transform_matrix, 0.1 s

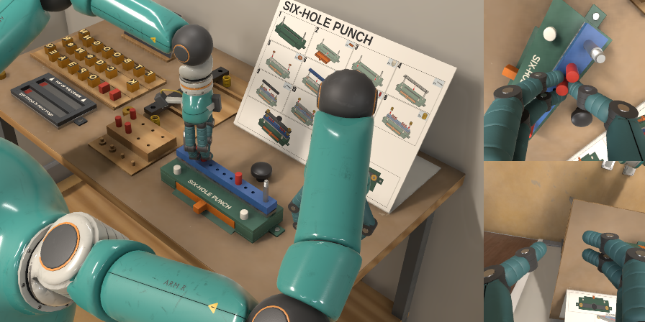R 381 -413 213, 0 0 -100, -25 97 0, 40, tips 0 -29 146, 12 28 146, -12 28 146. L 488 -23 83, 3 -5 -100, 85 52 0, 1, tips 0 12 145, 12 -9 146, -12 -4 146. Base. Camera -193 -803 909, 55 54 -64, 71 -71 1
right matrix: -0.968 -0.252 0.001 0.381 -0.252 0.968 0.001 -0.413 -0.001 0.000 -1.000 0.213; gripper: 0.040; thumb: 0.000 -0.029 0.146; index: 0.012 0.028 0.146; middle: -0.012 0.028 0.146
left matrix: -0.519 0.854 0.027 0.488 0.853 0.520 -0.052 -0.023 -0.058 -0.004 -0.998 0.083; gripper: 0.001; thumb: 0.000 0.012 0.145; index: 0.012 -0.009 0.146; middle: -0.012 -0.004 0.146
base: 0.000 0.000 0.000

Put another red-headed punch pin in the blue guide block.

right index: 0.012 0.028 0.147; middle: -0.012 0.028 0.147
left gripper: 0.000; thumb: 0.000 0.011 0.145; index: 0.012 -0.008 0.146
